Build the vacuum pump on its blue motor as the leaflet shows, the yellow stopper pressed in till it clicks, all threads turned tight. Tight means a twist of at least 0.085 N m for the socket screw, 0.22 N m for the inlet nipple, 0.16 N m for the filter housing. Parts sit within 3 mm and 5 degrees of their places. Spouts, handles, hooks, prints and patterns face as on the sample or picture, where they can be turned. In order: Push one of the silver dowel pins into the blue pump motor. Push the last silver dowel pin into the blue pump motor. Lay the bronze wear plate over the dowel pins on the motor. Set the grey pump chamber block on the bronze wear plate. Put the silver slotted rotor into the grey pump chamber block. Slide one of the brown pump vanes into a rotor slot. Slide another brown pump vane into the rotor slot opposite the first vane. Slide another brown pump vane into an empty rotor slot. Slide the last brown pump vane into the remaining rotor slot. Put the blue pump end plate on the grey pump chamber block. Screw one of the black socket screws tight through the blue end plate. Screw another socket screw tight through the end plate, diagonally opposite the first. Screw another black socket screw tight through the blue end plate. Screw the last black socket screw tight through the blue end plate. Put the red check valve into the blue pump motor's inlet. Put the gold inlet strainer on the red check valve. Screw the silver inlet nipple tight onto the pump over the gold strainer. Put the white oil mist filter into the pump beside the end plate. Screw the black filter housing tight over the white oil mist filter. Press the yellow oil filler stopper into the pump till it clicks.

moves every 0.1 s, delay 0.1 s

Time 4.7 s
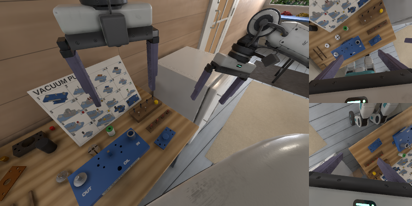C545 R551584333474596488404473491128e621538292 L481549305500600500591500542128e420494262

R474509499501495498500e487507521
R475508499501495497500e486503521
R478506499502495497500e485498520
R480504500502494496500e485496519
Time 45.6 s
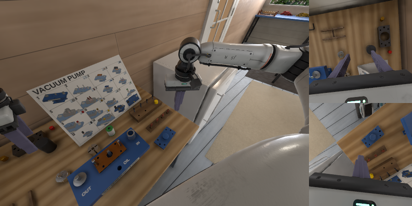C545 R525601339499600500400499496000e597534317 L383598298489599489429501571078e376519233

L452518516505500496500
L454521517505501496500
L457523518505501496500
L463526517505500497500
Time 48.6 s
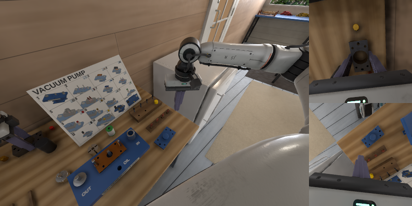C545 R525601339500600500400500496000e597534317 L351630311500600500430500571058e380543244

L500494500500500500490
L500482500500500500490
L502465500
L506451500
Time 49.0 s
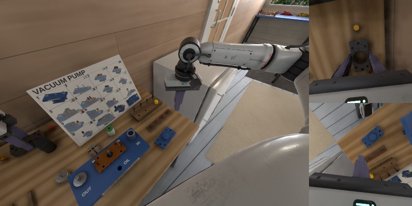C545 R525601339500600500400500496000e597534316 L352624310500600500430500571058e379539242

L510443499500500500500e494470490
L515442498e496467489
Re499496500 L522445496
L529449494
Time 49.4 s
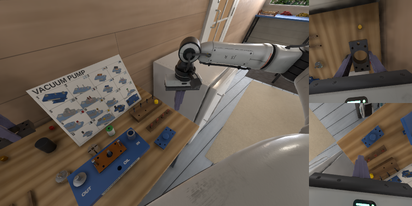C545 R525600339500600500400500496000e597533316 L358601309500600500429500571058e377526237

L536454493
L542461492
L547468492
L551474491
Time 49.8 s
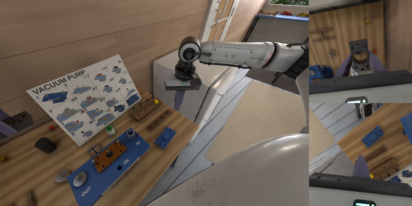C545 R525600339500600500400500496000e597532317 L375585306499600500429499571058e376517230

L554481490
L555486489
L556491490e504489502
L556496490500499499500e505490506
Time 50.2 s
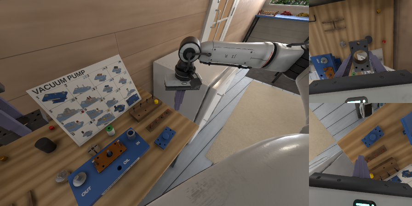C545 R525600339500600500400500496000e597533317 L398579301499600500429499571058e376513229

L556500490e506492509
L556503490e508494513
L556505489e511493517
L556507489e513493520
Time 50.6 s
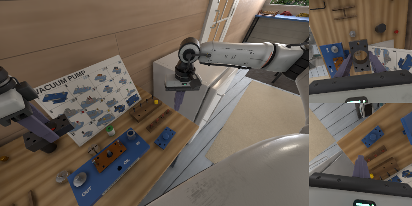C545 R525601339500600500400500496000e597533317 L422582296499600500429499570058e380510234

L554509489e515494522
L553512490e518495525
L551513491e520497527
L546513491e520499526
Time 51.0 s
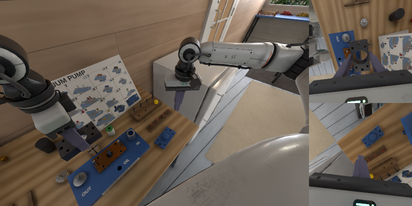C545 R525601339500600500400500496000e597533317 L445588292499600500429500570058e387508245

L537512493e518500522
L525510495e514501516
L514506497e508501509
L506501499e503500503
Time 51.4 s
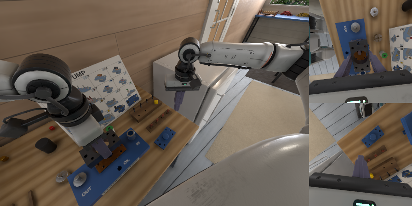C545 R525601339500600500400500496000e597533316 L456593289500600500429500570058e393509252

Le501499500
hold
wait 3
L500499500
L500502500
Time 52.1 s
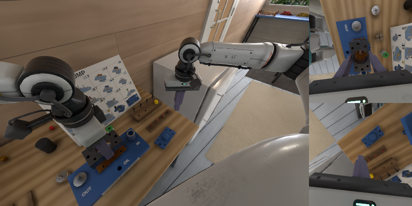C545 R525601339500600500400500496000e597533317 L457593289500600500429500570058e394509252

L500503499
L500503499
L500502500
L500502500
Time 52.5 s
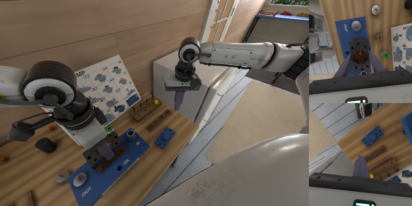C545 R525601339500600500400500496000e597533317 L457596289500600500429500570058e393510253

L500503500
L500503499
L500504499
L500504499
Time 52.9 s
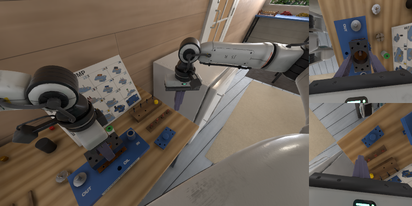C545 R525601339500600500400500496000e597533317 L456598289500600500429500570058e393511253

L500504500
L500503500
L500505500
L500505500
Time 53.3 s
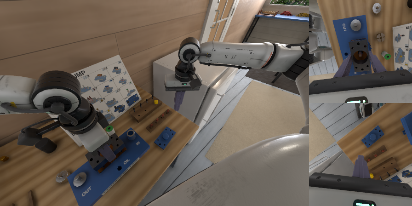C545 R525601339500600500400500496000e597533317 L457600289500600500429500570058e393512254

L500504499
L500503499
L500504500
L500504500
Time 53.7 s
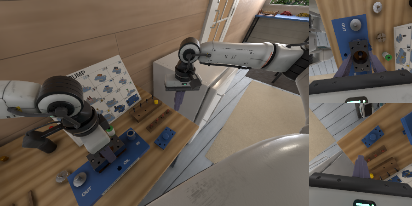C545 R525601339500600500400500496000e597533317 L456603289500600500429500570058e393514255

L500504500
L500503499
L500504499499500501500
L500503500
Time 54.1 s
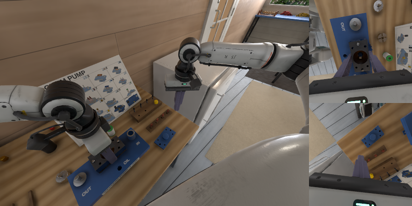C545 R525601339500600500400500496000e597533317 L457605289500600500429500570058e394515255

L500503500
hold
hold
L500499500
hold
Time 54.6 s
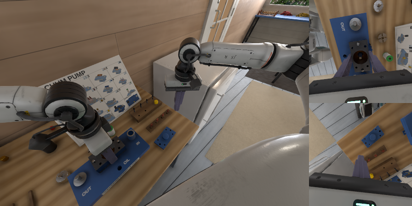C545 R525601339500600500400500496000e597533317 L457605289500600500429500570058e394515256

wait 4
L500500500500499500510
hold
hold
hold
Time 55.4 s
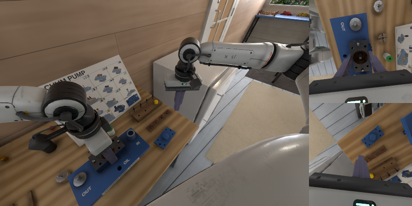C545 R525601339500600500400500496000e597533317 L457605289500600500428500570058e394515256

hold
hold
L500495499
L500487499
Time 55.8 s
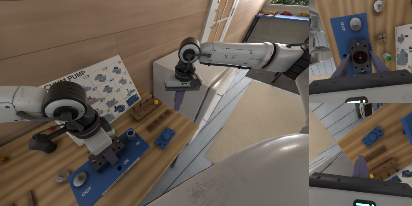C545 R525601339500600500400500496000e597533317 L457605289500600500428500570068e394514255

L497477499500502500500
L494470498500504500500
L485468498499508500500
L473469498499515500500
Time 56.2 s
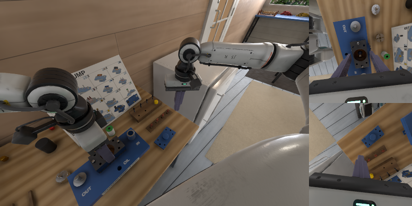C545 R525601339500600500400500496000e597533317 L455596289500600500430500572068e392511252

L464481502500522500500
L460501509500527500500
L463519515499527500500
L470531520500523500500e493519499
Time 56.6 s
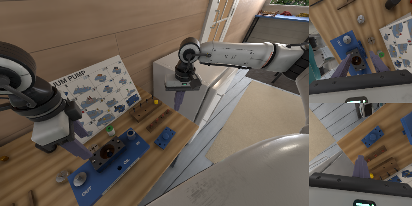C545 R525601339499600500400499496000e597533317 L439590291500600500459500591068e382515242

L478538521500519501500
L484542519500515501500
L490542515501511500500
L495538511501507500500
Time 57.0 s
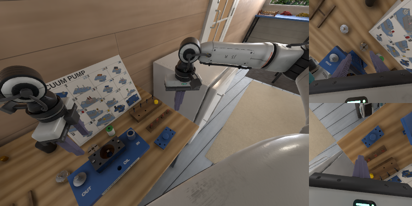C545 R525601339500600500400500496000e597533317 L430607300500600499485501599068e382524245

L497531507
L499523504501501501500
L500514501
hold
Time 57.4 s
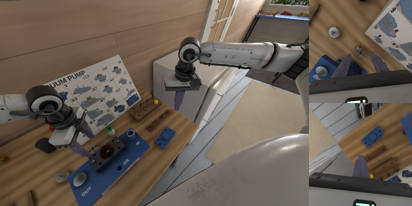C545 R525601339500600500400500496000e597533317 L429619302500600500489500599068e383529248

hold
hold
L500508500500500499496
L501516500
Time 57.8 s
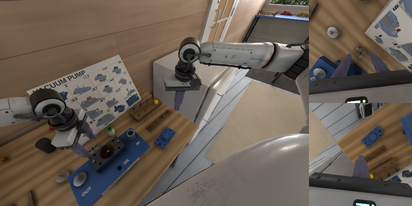C545 R525601339500600500400500496000e597533317 L429620302500600500489500599068e383530248

L501517499
L501513500500501500500
L500507500
hold
